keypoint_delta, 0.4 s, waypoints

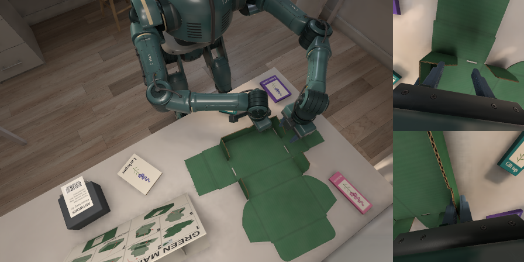R 221 786 388, 23 97 10, -41 0 91, 8. L 320 756 343, 0 100 1, 40 1 -91, 60. Base. Camera 836, -2 91 42, 100 2 0

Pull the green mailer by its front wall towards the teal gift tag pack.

R498502501498500508504500494 L501483498517493462496506510 B500500500
